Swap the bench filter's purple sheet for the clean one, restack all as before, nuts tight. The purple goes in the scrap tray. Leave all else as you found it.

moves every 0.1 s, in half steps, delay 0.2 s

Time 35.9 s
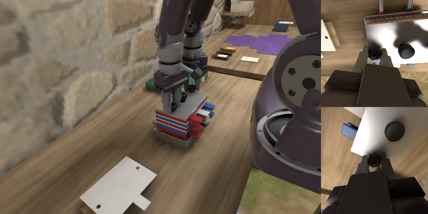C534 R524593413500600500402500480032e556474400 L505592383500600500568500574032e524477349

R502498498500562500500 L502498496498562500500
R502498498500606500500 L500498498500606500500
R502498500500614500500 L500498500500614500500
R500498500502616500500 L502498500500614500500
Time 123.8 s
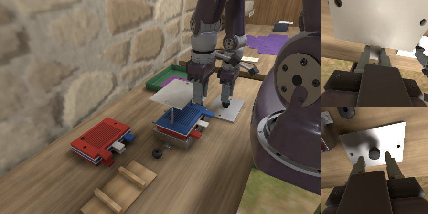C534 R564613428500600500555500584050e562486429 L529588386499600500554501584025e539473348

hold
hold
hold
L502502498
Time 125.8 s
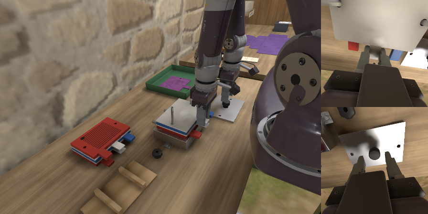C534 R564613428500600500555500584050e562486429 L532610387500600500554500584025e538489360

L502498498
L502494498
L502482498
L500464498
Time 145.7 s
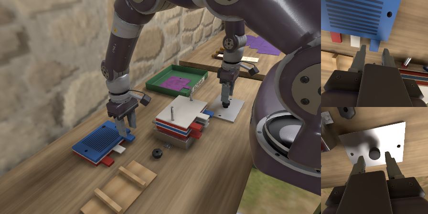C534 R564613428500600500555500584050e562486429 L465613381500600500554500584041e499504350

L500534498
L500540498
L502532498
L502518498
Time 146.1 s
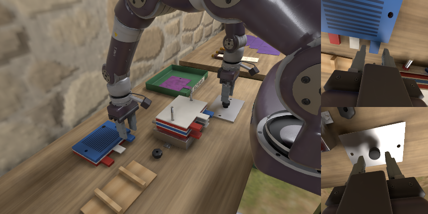C534 R564613428500600500555500584050e562486429 L465616381500600500554500584041e498507351

hold
hold
L502498498500500500460
hold
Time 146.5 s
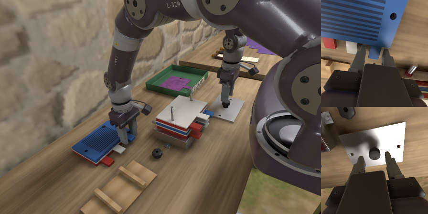C534 R564613428500600500555500584050e562486429 L465621381500600500554500584041e498510352

hold
hold
L500494500
L500472500
L500444500
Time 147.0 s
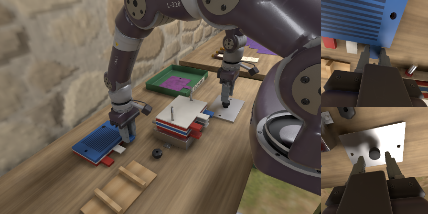C534 R564613428500600500555500584050e562486429 L465621381500600500554500584026e498510352

L500414498
L502392498
L502382500
L510386501
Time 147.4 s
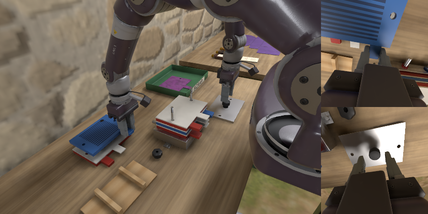C534 R564613428500600500555500584050e562486429 L465611381500600500554500584026e499502350

L541410508
L576436517
L601466525
L613486526
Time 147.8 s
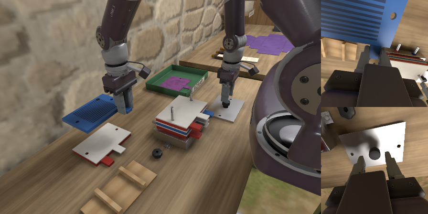C534 R564613428500600500555500584050e562486429 L469589382500600500554500584026e506486346

L615498525
L615500525
L615498527
L615498525
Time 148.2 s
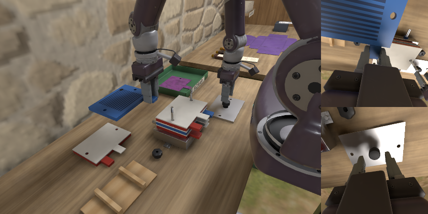C534 R564613428500600500555500584050e562486429 L491585387500600500554500584026e519479348

L617498525
L615498525
L613498526
L605500522
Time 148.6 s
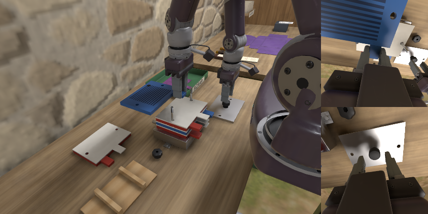C534 R564613428500600500555500584050e562486429 L515585393500600500554500584026e532476351

L580510517
L551518509
L522514504
L508506499
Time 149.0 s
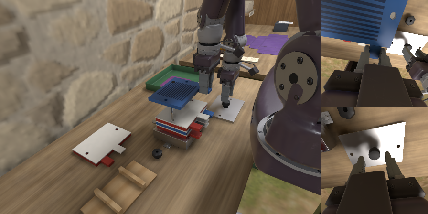C534 R564613428500600500555500584050e562486429 L536586398500600500554500584026e543476354

L502498496500500502500
hold
L500496498
L500498498
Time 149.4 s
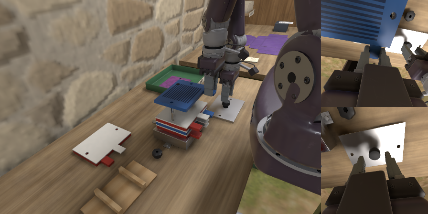C534 R564613428500600500555500584050e562486429 L539588398501600500554500584026e544477355

L500502498
L500504498
L502508498
L502514496
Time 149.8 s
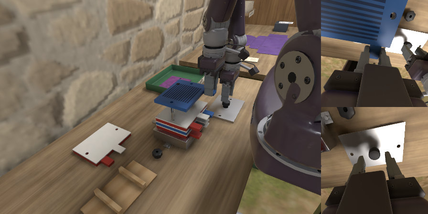C534 R564613428500600500555500584050e562486429 L539588398501600500554500584026e544478355

L500526496
L500536498
L500544498
L500544496
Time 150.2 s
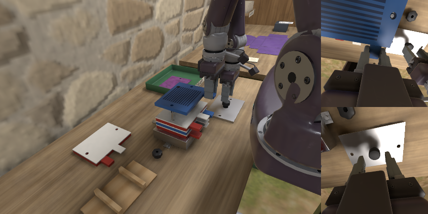C534 R564613428500600500555500584050e562486429 L539592398501600500554500584026e544480357

L500536496502500504500
L500524498
L502512496
hold
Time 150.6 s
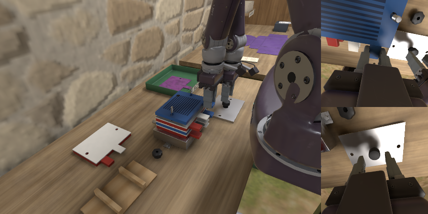C534 R564613428500600500555500584050e562486429 L539602398500600500554500584026e544486361

hold
hold
L500498498500500500516
hold
hold
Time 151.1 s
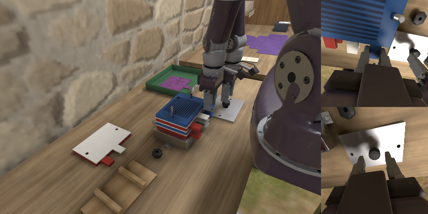C534 R564613428500600500555500584050e562486429 L539603398500600500554500584026e544487362

hold
L500490498
L500476498
L498452496
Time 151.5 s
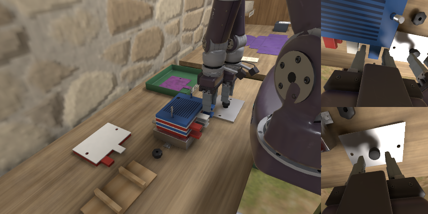C534 R564613428500600500555500584050e562486429 L539603398500600500554500584042e544487362

L495426494
L473424486
L435446474
L408472464498500498500
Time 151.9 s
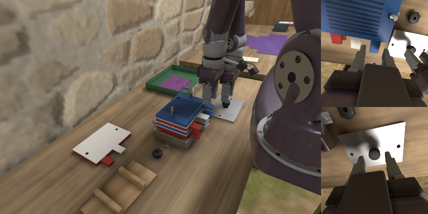C534 R564613428500600500555500584050e562486429 L538594398500600501554500584042e544481357

L396490460
L394498458
L394500458
L394498458
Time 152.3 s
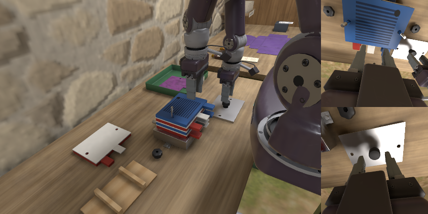C534 R564613428500600500554500584050e562486429 L521587392501600500554499584042e535475351

L394498458
L394500458
L394500458
L392500458
